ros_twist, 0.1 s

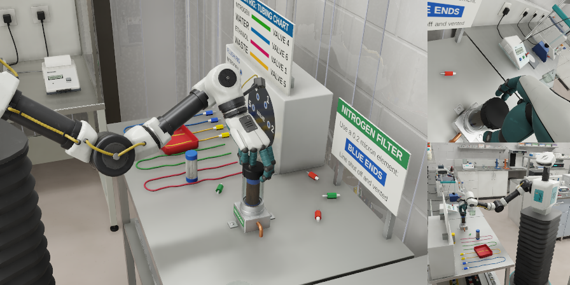R 481 -554 163, 1 1 -100, -15 -99 -1, 66, tips 15 6 124, 24 88 125, 6 87 125, -10 41 66, -21 39 59. Base. Camera -371 -1217 865, 63 59 -51, 68 -73 0

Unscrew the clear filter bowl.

twist: {linear: {x: 0.003, y: 0.001, z: 0.006}, angular: {x: 0.02, y: 0.01, z: -1.51}}
gripper: {position: 0.066}
thumb: {thumb_x: 0.000, thumb_y: 0.000, thumb_z: 0.000}
index: {index_x: 0.000, index_y: 0.000, index_z: 0.000}
middle: {middle_x: 0.000, middle_y: 0.000, middle_z: 0.000}
ring: {ring_x: 0.000, ring_y: 0.000, ring_z: 0.000}
little: {little_x: 0.000, little_y: 0.000, little_z: 0.000}
cmd_vel: {linear: {x: 0.000, y: 0.000}, angular: {z: 0.00}}
